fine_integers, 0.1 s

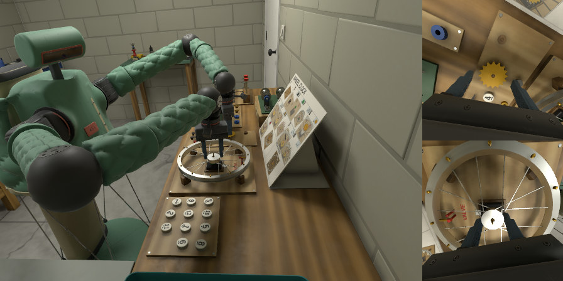R 667 -148 60, 0 0 -100, -98 -21 0, 47. L 708 104 41, 1 0 -100, 21 -98 0, 84. Base. Camera 780 -947 559, -13 87 -48, 99 10 -8
66689,-14832,5980,24450,-19697,-43,4693,70840,10387,4142,31218,3350,121,8401,0,0,0

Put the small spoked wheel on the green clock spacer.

66613,-14764,5121,24457,-19705,-48,3702,70828,10382,4148,31218,3349,125,8401,-7,-5,1
